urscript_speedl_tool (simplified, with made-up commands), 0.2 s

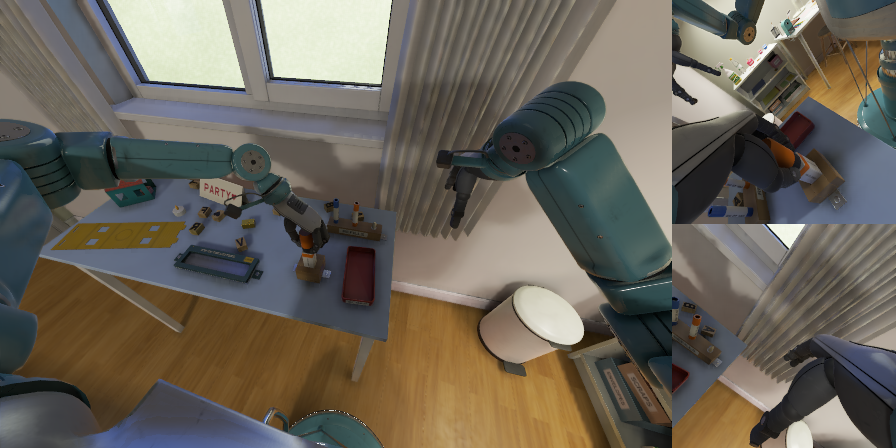R 239 300 345, 0 100 0, 29 0 96, 96, tips 15 -12 123, 21 106 124, 4 106 125. L -69 427 334, -1 100 0, -96 -1 28, 20, tips 15 -29 124, 25 -64 125, 5 -64 125. Base. Camera 547, 0 73 69, 100 0 0

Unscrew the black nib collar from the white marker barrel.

right: speedl(in_tool([0.000, 0.000, 0.000, 0.00, 0.00, 0.00]), a=5)
right: rq_move(0)
right: set_thumb([0.000, 0.000, 0.000])
right: set_index([0.000, 0.000, 0.000])
right: set_middle([0.000, 0.000, 0.000])
left: speedl(in_tool([-0.002, 0.004, 0.004, -0.02, 0.01, -1.48]), a=5)
left: rq_move(240)
left: set_thumb([0.000, 0.000, 0.000])
left: set_index([0.000, 0.000, 0.000])
left: set_middle([0.000, 0.000, 0.000])
set_base([0.000, 0.000, 0.00])
